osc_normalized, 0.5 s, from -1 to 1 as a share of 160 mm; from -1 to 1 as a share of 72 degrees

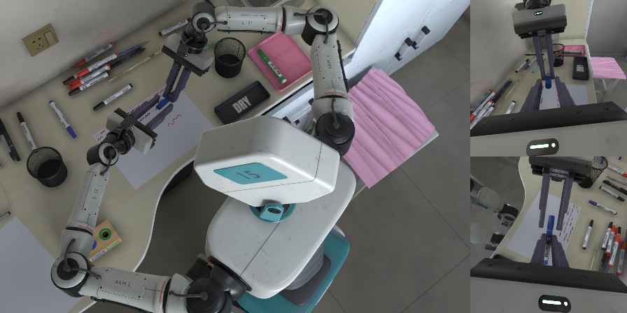R 487 -161 870, -2 57 -82, 100 4 0, 14. L 485 -122 878, 3 -91 -42, -100 -4 0, 34. Base. Camera 15 337 2335, 14 -30 -94, -80 -60 7

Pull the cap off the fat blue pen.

[0.000, -0.019, -0.006, 0.000, 0.000, 0.000, 1.00, -0.004, 0.030, 0.017, 0.000, 0.000, 0.000, 1.00, 0.000, 0.000, 0.000]
